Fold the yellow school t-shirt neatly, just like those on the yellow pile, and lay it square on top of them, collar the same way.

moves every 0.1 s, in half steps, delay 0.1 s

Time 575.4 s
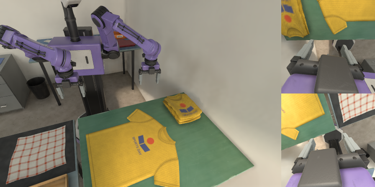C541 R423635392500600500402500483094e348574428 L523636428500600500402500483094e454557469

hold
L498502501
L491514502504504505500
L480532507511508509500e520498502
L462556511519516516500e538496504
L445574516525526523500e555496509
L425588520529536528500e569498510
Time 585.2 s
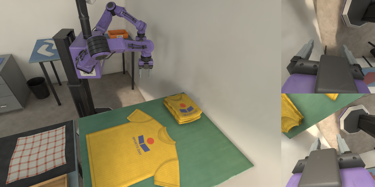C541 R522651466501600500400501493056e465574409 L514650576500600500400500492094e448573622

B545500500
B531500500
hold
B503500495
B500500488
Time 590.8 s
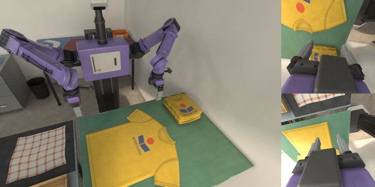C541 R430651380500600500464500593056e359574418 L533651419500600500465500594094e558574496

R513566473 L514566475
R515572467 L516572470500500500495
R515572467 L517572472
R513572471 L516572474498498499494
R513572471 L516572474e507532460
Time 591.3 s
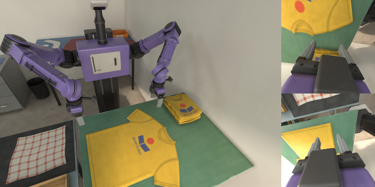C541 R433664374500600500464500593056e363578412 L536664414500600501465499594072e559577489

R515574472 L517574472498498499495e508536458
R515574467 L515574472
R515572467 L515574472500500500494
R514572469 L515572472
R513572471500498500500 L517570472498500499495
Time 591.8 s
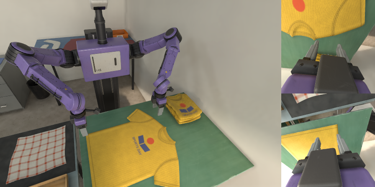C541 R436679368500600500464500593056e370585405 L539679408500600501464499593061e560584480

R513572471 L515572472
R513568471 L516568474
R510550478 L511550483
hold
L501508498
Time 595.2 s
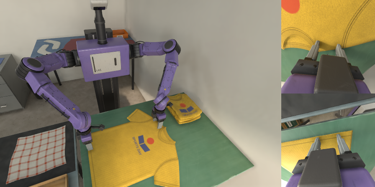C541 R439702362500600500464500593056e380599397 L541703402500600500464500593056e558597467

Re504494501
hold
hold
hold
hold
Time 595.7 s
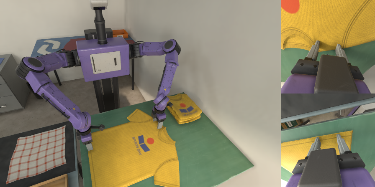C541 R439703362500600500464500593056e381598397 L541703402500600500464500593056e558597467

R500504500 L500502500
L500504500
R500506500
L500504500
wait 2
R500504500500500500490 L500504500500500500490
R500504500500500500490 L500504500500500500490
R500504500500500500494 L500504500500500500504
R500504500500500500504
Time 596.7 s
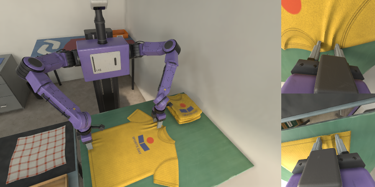C541 R439703362500600500464500593046e381599397 L541703402500600500464500593046e558597467

R500504500500500500494 L500504500502500501493
R500504500500500500490 L502504501502500501490
hold
R501504498500500500503 L502504501500500500503
hold
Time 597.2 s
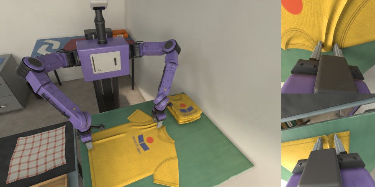C541 R439703362500600500464500593040e381598397 L541703402500600500464500593040e558597467

R500504500500500500492 L500504500501500498494
hold
hold
hold
hold
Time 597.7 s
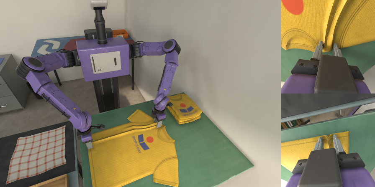C541 R439703362500600500463500593035e381598397 L541703402500600500464500593036e558597466

R501504498500500500494 L500504500500500500493
hold
hold
hold
R498504499500500500494 L502504501502500501494
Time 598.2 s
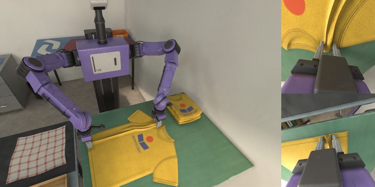C541 R439703362500600500463500593029e381598397 L541703402500600500464500593029e558597466

hold
R498504499500500500493 L502504501500500500494
L500504500500500500500
R500504500502500501494 L500502500500500500493
hold
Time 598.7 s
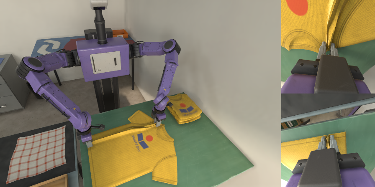C541 R439703362500600499463500593011e381598397 L541703402500600500464500593011e558597466

hold
hold
hold
R500504500500500500496 L500504500500500500497
L500504500500500500497
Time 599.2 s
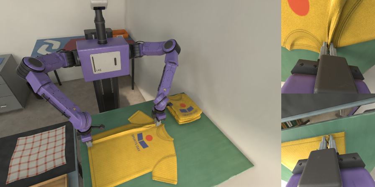C541 R439703362500600500463500593005e381599397 L541703402500600500464500593006e558597466

R500504500500500500503
hold
R500504500500500500495
hold
hold
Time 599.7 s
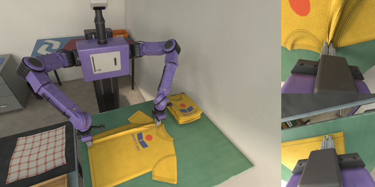C541 R439703362500600500463500593004e381599397 L541703402500600500464500593006e558597467

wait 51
R498490499 L500490500
R498476499 L500474500
R497454501 L500454500500500500495
R499438502 L499438502
R499428502 L499428502e504468527
R499426502 L499426502e504472527
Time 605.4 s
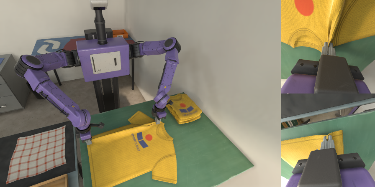C541 R439697362500600500463500593004e379595398 L541697402500600500464500593004e558594469

R499426502 L502426501502500501500
R500426500 L501428503
R500426500 L499426502
R499426502 L499426502
R498426506 L499426504
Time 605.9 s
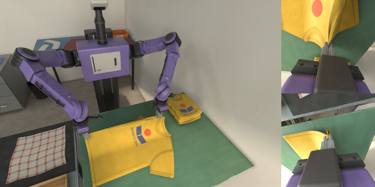C541 R439682363500600500463500593004e376589402 L541682402500600500464500593004e559588474

R496428509 L497426507
R496428511 L496426509
R496428511 L496428511e499474530
R496428511 L495428513e500476528
R496432511 L495432513e498478527
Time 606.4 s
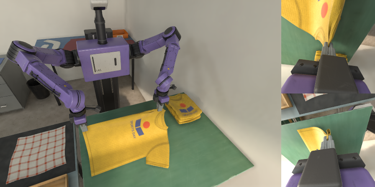C541 R439668364500600500463500593004e372582406 L540668404500600500464500593004e558581480

R496450509 L496450509e497484518
hold
hold
L501498498
R501500498
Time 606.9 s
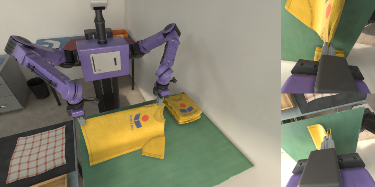C541 R438658366500600500463500593004e370579409 L540658405500600500464500593004e557578483

hold
hold
hold
hold
hold
hold
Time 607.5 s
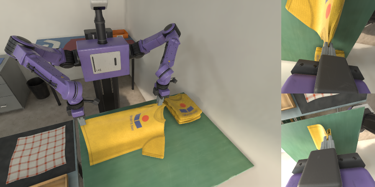C541 R438658365500600500463500593004e371579409 L540658405500600500464500593004e557578483

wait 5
R495472513 L494472515
R489444528 L489444528
R485418539e470464540 L485418539
R482410547e470462544 L482410547
R482410547e472464545 L482410547
R484412543e472470545 L483412545
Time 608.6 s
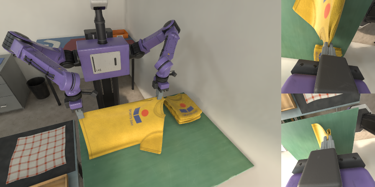C541 R436648370500600499463501593004e367574414 L538648410500600500464500593004e557574490

R482412540e474472546 L484412543
R481412544 L483412545
R479416554 L480416552e502490550
R476422562e458496531 L477422560e515506551
R475428565e449514521 L475428565e526520549
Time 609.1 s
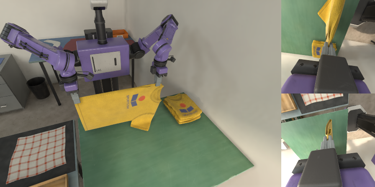C541 R432631379500600500463500593004e361569423 L534631419500600500464500593004e555569500

R474432567e449526510 L474432567e526526544
R472434567e454528508 L474434567e523526541
R472436567e457528505 L474434569e521524536
R473444571e460530504 L472444573e521526534
R471456575e460534499 L471456577e524530533
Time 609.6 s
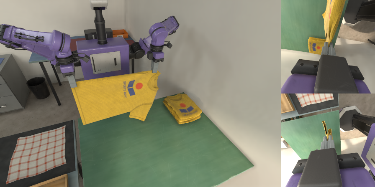C541 R427617393500600500463500593004e351573426 L529617432500600499464500593004e560574510

R470466578e462538498 L470466578e524532533
R468472578e465538497 L470472578e521532529
R472482568e472536496 L474480569e519530524
R476490557e477532493 L478490558e517528517
R481498549 L481496549e515526512
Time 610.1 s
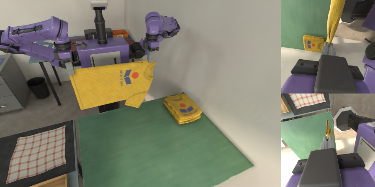C541 R421609408500600499463501593004e343580426 L523609447500600499464501593004e564580516

R484500541 L484500543e514524509
R489500528 L489500530e510518506
hold
hold
hold
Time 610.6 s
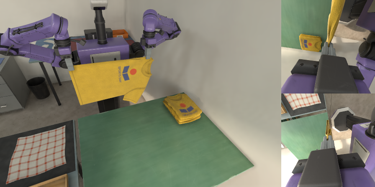C541 R418609415500600500463500593004e341583427 L520609455500600500464500593004e567584518

R500500500
L500500500
hold
hold
hold
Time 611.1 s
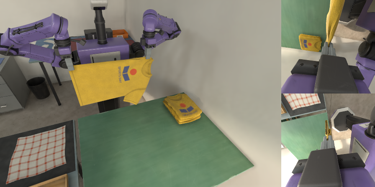C541 R418609416500600500463500593004e341583427 L520609455500600500464500593004e567584518

hold
hold
hold
hold
hold
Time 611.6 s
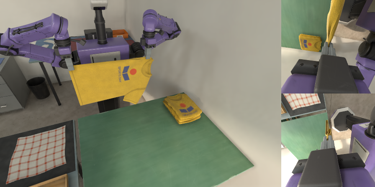C541 R418609416500600500463500593004e341583427 L520609455500600500464500593004e567584518

R504512489 L504512489
R509522476 L509522476e512516479
R514532465 L514532465e515520472
R516536459 L516536459e514520469
R518540453 L519540456
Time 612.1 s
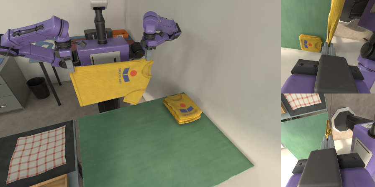C541 R419612413500600500463500593004e341583425 L521611452500600500464500593004e568586515

R519544451 L520544452
R520546448 L520546448
R521548446 L521548444
R522548442 L521548444
R522550442 L524548443
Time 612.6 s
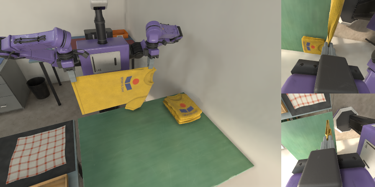C541 R423620403499600500463499593004e344585421 L525620443500600501464499593004e570589509

R522550442 L521552444
R522554442 L523554440
R523556440 L523558440
R523558440 L524558438
R523558440 L525558441
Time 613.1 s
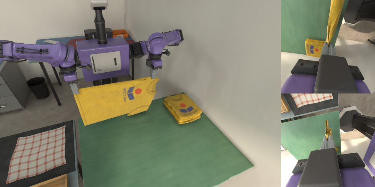C541 R428631391499600501463499593004e349586416 L530631431500600501464499593004e570591502

R523558440 L525558441
R523558440 L525558441
R524558438 L524558438
R524558438 L524558438
R524558438 L524558438
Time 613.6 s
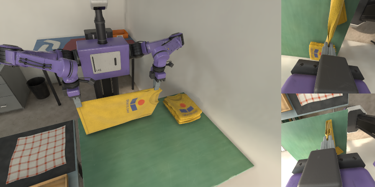C541 R433643379499600501463499593004e355589410 L534643419500600501464499593004e570594494

R523558440 L524560438
R523558440 L524558438e496530455
R523558440 L525558439e494530455
R525560439 L525558439
R525558439 L525558439
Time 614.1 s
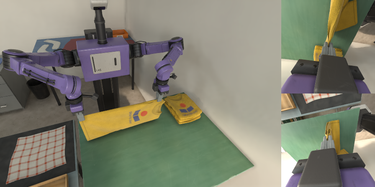C541 R437654367499600501463499593004e363592404 L539654407500600501464499593004e569599485

R524558438 L524558438
R523558440 L524558438
R523558440 L523558440
R523558440 L523558440
R524558438 L523558440
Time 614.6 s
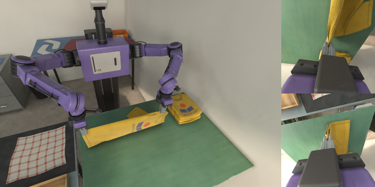C541 R442666355499600501463499593004e372598398 L544666394500600501464499593004e566604475

R524558438 L524558438e474538449
R524554443 L522554442e474540451
R518540458 L516540457
hold
hold
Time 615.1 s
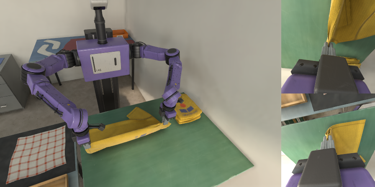C541 R447678343499600501463499593004e383605395 L548678383500600501464499593004e561611465

hold
hold
hold
hold
hold
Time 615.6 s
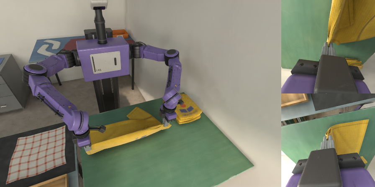C541 R447679342500600500463500593004e384606394 L549679382500600500464500593004e560611464

hold
hold
R505512487 L506512485
R510526474 L513526473
R515538461 L515538461
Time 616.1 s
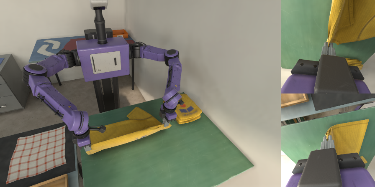C541 R447679342500600500463500593004e384606394 L549679382500600500464500593004e560611464

R517542455 L516542457
R517542455 L516542457
R516540457 L516540457
R515540461 L515540461
R514542463 L514542463
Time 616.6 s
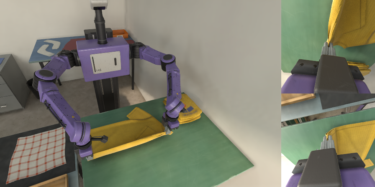C541 R450687334500600501463499593004e395613393 L552687373499600501464499593004e553617456

R514544465 L514544465
R513542466 L515542467
R509538476 L509538476
R506532485 L506534485
R504530491 L504530491
